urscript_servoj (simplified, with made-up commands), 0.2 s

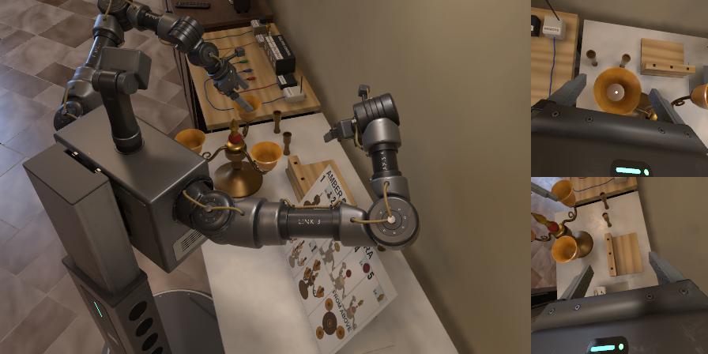R joints 116 66 -81 112 -74 26 -86, 505 -315 334, 35 54 -77, 83 -55 0, 98. L joints 117 30 -102 118 -55 -5 -42, 549 81 245, 44 -40 -80, -68 -73 0, 110. Torso joints 646. Base. Camera -403 -797 1215, 53 45 -72, 64 -77 -1
right: servoj([2.0260, 1.1480, -1.4160, 1.9628, -1.2875, 0.4485, -1.5011])
right: rq_move(27)
left: servoj([2.0464, 0.5279, -1.7829, 2.0647, -0.9642, -0.0932, -0.7295])
left: rq_move(0)
set_torso([0.646])
set_base([0.000, 0.000, 0.0000])

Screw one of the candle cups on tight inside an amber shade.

right: servoj([2.0114, 0.9954, -1.5036, 1.9439, -1.2699, 0.3899, -1.4705])
right: rq_move(41)
left: servoj([2.1164, 0.6253, -1.7899, 2.1097, -0.9562, -0.0337, -0.7690])
set_base([0.000, 0.000, -0.0005])
